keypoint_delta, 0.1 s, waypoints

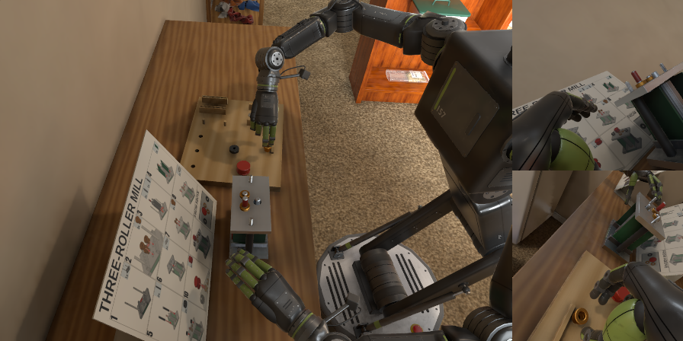R 75 760 818, 0 100 0, -6 0 -100, 37, tips 15 21 124, 23 73 126, 6 73 125, -10 40 66, -21 39 60. L 29 732 358, -54 60 59, 48 80 -36, 96, tips 15 12 123, 21 -106 124, 4 -106 125, -13 -107 122, -28 -104 102. Base. Camera 839, 4 74 67, 100 -5 0

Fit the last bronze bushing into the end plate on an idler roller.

R502524499500500504498500495t500499501i500500500m500500500r500500500l500500499 L500500500t500500500i500500500m500500500 B500500500
